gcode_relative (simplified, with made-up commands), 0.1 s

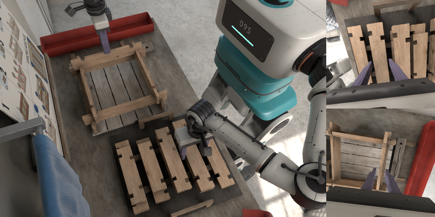R 476 -356 980, 0 0 -100, -14 -99 0, 34. L 382 142 857, -1 0 -100, 98 -18 -1, 62. Base. Camera 658 411 1709, -27 -47 -84, -87 49 1

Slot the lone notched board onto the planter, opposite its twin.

T2 G91 G1 X0.6 Y0.7 Z1.9
